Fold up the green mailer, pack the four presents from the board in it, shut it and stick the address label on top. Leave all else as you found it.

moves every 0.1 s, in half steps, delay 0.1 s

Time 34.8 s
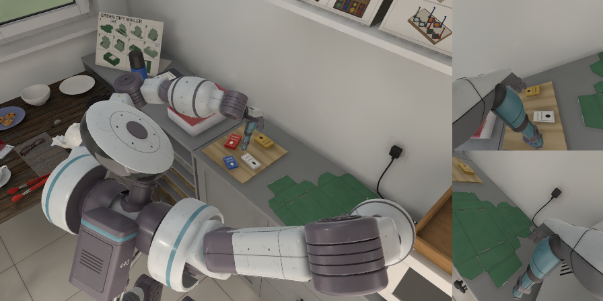C544 R610764421499600500547500588119t521486652i530630654m506630655e546637328 L523748525500600501453501412119t522514652i530370654m506370654e406710550

hold
R500496500 L500498500
R500490500e498484508 L500490500e504516499
R500480500e497470514 L500478500e509524498
R500470500e497460514 L500470500e507514495
R500464500e498456510 L498464500e508502493
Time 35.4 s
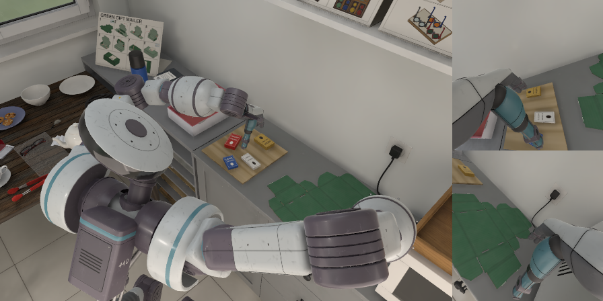C544 R610761421499600500547500588119t521486652i530630654m506630655e546633330 L523745525500600501453501412119t522514652i530370654m506370654e407712549

R500454500e496452509 L500454498e508494491
R500448500e490448508 L500448498502500500500e510490492
R500450500e490450508 L500450500e508486491
R500456500e495454505 L500458502e506482493
R500460502502500500500e497456504 L500462500e504480493
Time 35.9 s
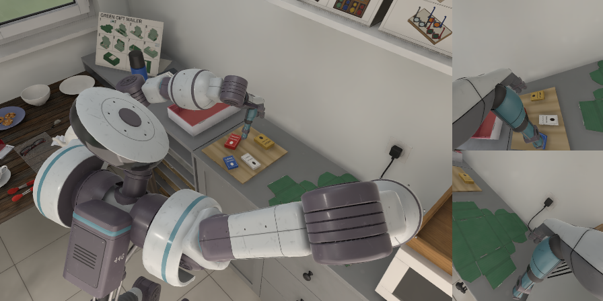C544 R610748421499600500547500588119t521486652i530630654m506630655e544621332 L523732524500600501453501412119t522514652i530370654m506370654e409710547

R500460500e497456505 L500458498e504478493
R500460500e497458504 L500460498e504476493
R500462500e500460502 L500462500e502474492
R500460500e499458504 L500460502e502474492
R500458500500500498500e497456504 L502458502e502472492
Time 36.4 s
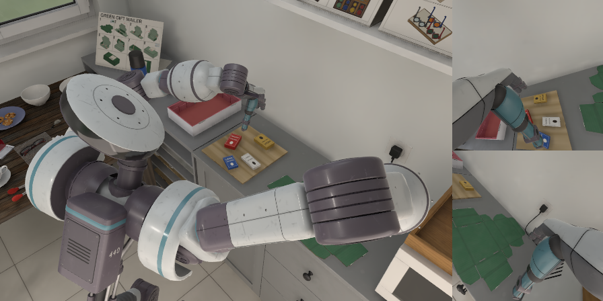C544 R610738421499600501547499588119t521486652i530630654m506630655e543609333 L523721524500600501453501412119t522514652i530370654m506370654e410704545

R500458500e499456504 L500458500e502472492
R500456500e499454504 L498456500e500470492
R500454500e499452504 L500454498e500468490
R500452500e499452504 L500452500e500466490
R500456500e502454502 L500456500502500498500e498466489
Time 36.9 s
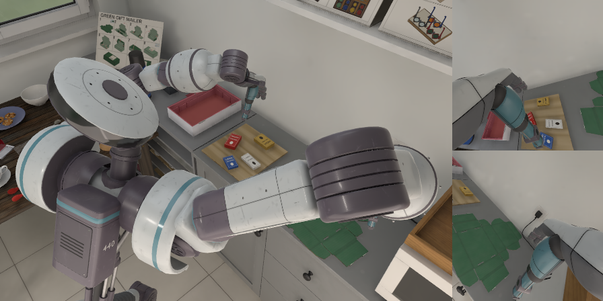C544 R610726421500600501547499588119t521486652i530630654m506630655e543597334 L523709524500600501453501412119t522514652i530370654m506370654e411696543

R500456500e502454502 L500456500e498466489
R500456500e502454502 L500456498e499466487
R500454500e499452504 L500452498e501464486
R500456500e500452502 L500454500e499464485
R500458500e502454500 L500460500e495466485
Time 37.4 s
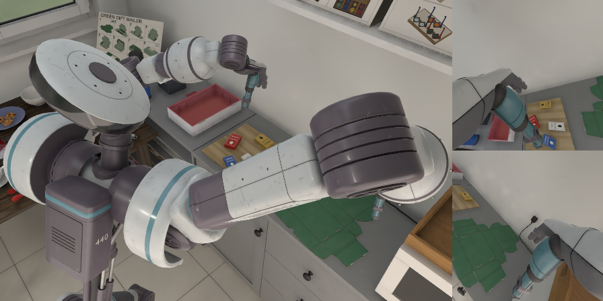C544 R610713421500600501547499588119t521486652i530630654m506630655e543584335 L523696524501600502453502412119t522514652i530370654m506370654e410687540

R500460500e504456501 L500462500e495466483
R500460500e504454503 L500460500e496468481
R500460500e503454505 L500460500e494468478
R500462500e503454505 L500464500e493472474
R500470500e509458506 L500472500e492476472
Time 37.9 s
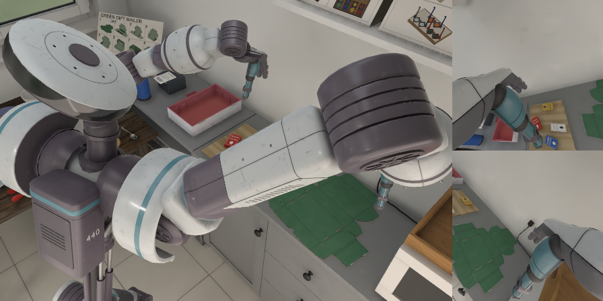C544 R610702421500600501547499588119t521486652i530630654m506630655e544572335 L523685524501600502453502412119t522514652i530370654m506370654e409678535

R500480500e512468509 L500484502498500502500e490482471
Re508478512 Le497502477
R500504500498500502500 L502510502
R500506502 Le505520495
L502496502
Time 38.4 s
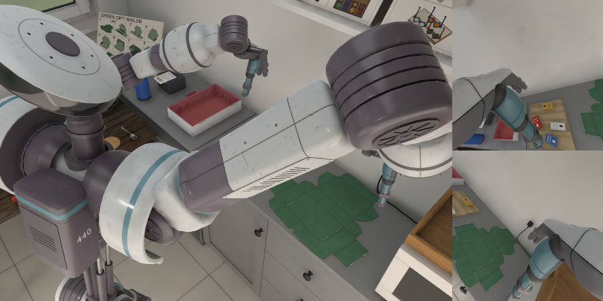C544 R610701420499600500547501588119t521486652i530630654m506630655e546565339 L523684524499600501453500412119t522514652i530370654m506370654e408676529

hold
hold
L498496498500500500500
hold
R501502504
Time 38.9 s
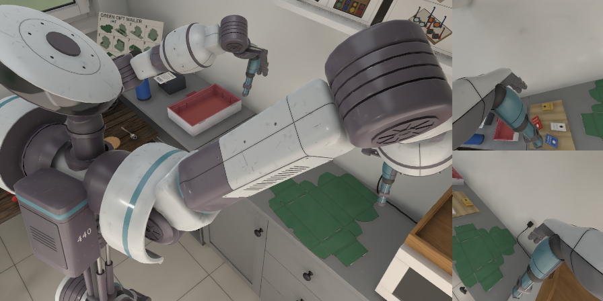C544 R610700421499600500547500588119t521486652i530630654m506630655e546564339 L523683524500600501453501412119t522514652i530370654m506370654e409677528

R500504508502500498500
R498506510504498499500
R498508512504498499500
R497512514506498499500
R496514520507500497500
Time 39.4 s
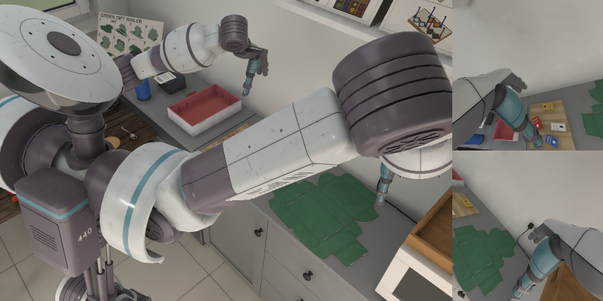C544 R610702424500600502546498589119t521486652i530630654m506630655e548567337 L523683525500600501453501412119t522514652i530370654m506370654e409677528

R495516523509500498500
R495518525509498498500
R494520527509498496500
R493520531511500496500
R491520533511500496500
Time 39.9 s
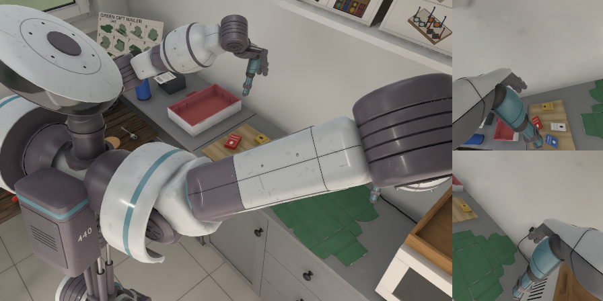C544 R608707431503599510545490589119t521486652i530630654m506630655e554576331 L523683525500600501453501412119t522514652i530370654m506370654e409677528

R489522534511500496500
R488522538511500496500e534564466
R486522540511500496500e534570464
R483522541511500498500e534576466
R481520541511500498500e533580468
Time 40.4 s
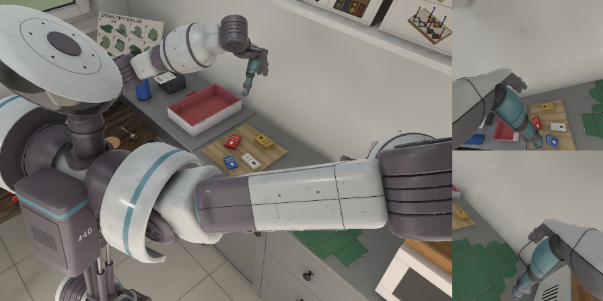C544 R605712441505598519545480587119t521486652i530630654m506630655e563591324 L523683525500600501453501412119t522514652i530370654m506370654e409677528

R481520541511502498500e533584470
R479516543509502496500e530586472
R475520542507502497500e531592480
R471518543508502500500e527592479
R471512543e524596483
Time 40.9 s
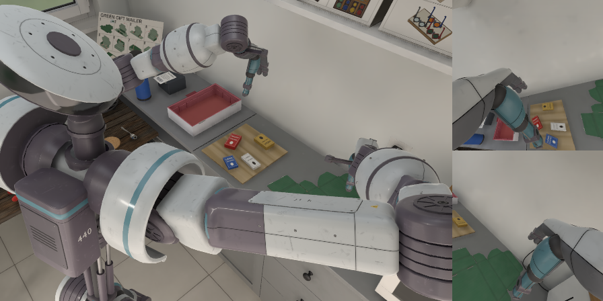C544 R599718452507596526546473585119t521486652i530630654m506630655e571612318 L523683525500600501453501412119t522514652i530370654m506370654e409677528

R469512540506500499500e521598486
R467512538506500501500e519600490
R466510538e517598497
R464508537502500502500e514596501
R462508535502498502500e511594504
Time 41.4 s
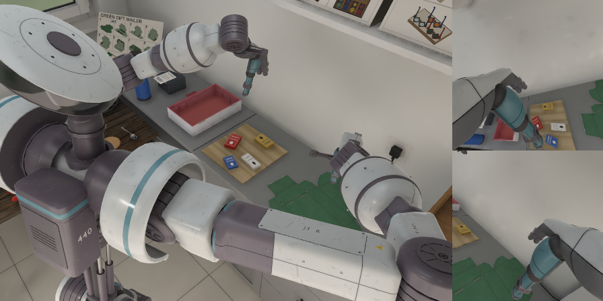C544 R591720463507595530547470583119t521486652i530630654m506630655e577638315 L523683525500600501453501412119t522514652i530370654m506370654e409677528

R460508533502498502500
R460500533502498502500
R457500530499496504500
R458502526499496504500
R458500524499494504500e497582516
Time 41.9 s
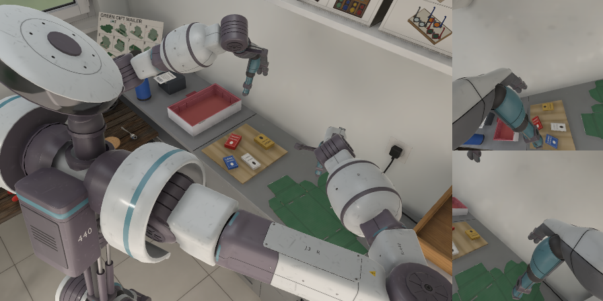C544 R579721472503595531545472584119t521486652i530630654m506630655e579663318 L523683525500600501453501412119t522514652i530370654m506370654e409677528

R461498522499494504500e494578519
R461498520499494504500e494574521
R461494518499494504500e493566523
R462498517497494504500e493564525
R466492515500494502500e491556523
